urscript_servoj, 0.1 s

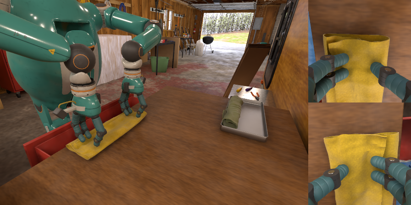R joints 86 62 -94 103 87 -65 -122, 442 -224 829, -1 0 -100, -100 -2 1, 30, tips 0 -24 146, 12 23 146, -12 23 147. L joints 85 25 -81 85 -100 79 79, 439 -18 829, 0 0 -100, 100 2 0, 30, tips 0 24 145, 12 -23 147, -12 -23 147. Torso joints 480. Base. Camera 810 -473 1138, -47 78 -41, 85 53 3
servoj([1.4956, 1.0758, -1.6422, 1.7935, 1.5264, -1.1372, -2.1262]) # right
rq_move(194) # right
set_thumb([0.000, -0.024, 0.146]) # right
set_index([0.012, 0.023, 0.146]) # right
set_middle([-0.012, 0.023, 0.147]) # right
servoj([1.4886, 0.4447, -1.4204, 1.4828, -1.7430, 1.3713, 1.3720]) # left
rq_move(195) # left
set_thumb([0.000, 0.024, 0.145]) # left
set_index([0.012, -0.023, 0.147]) # left
set_middle([-0.012, -0.023, 0.147]) # left
set_torso([0.480])
set_base([0.000, 0.000, 0.0000])

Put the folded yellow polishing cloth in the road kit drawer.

servoj([1.4819, 1.0678, -1.6468, 1.7901, 1.5104, -1.1246, -2.1199]) # right
rq_move(193) # right
servoj([1.4771, 0.4384, -1.4286, 1.4786, -1.7555, 1.3600, 1.3742]) # left
rq_move(194) # left
set_index([0.012, -0.022, 0.147]) # left
